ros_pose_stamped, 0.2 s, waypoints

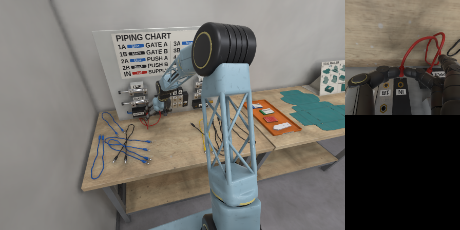R 807 46 99, 36 8 -93, 3 99 10, 6, tips 0 -17 158, 30 93 177, 0 12 161, -30 93 177. Base. Head -16 40. Camera 22 180 750, 74 -21 -64, -28 -96 0
pose: {position: {x: 0.8069, y: 0.0458, z: 0.0990}, orientation: {x: 0.025, y: 0.982, z: 0.045, w: 0.180}}
gripper: {position: 0.0062}
thumb: {thumb_x: 0.0000, thumb_y: -0.0174, thumb_z: 0.1584}
index: {index_x: 0.0303, index_y: 0.0928, index_z: 0.1767}
middle: {middle_x: 0.0000, middle_y: 0.0121, middle_z: 0.1610}
ring: {ring_x: -0.0303, ring_y: 0.0926, ring_z: 0.1768}
base: {forward: 0.0000, left: 0.0000, turn_left: 0.000}
head: {pan: -0.281, tilt: 0.698}

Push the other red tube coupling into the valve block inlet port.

pose: {position: {x: 0.8146, y: 0.0436, z: 0.1070}, orientation: {x: 0.010, y: 0.985, z: 0.047, w: 0.167}}
gripper: {position: 0.0000}
thumb: {thumb_x: 0.0000, thumb_y: -0.0089, thumb_z: 0.1526}
index: {index_x: 0.0303, index_y: 0.0940, index_z: 0.1762}
middle: {middle_x: 0.0000, middle_y: -0.0026, middle_z: 0.1522}
ring: {ring_x: -0.0303, ring_y: 0.0938, ring_z: 0.1762}
base: {forward: -0.0002, left: 0.0000, turn_left: 0.000}
head: {pan: -0.290, tilt: 0.701}
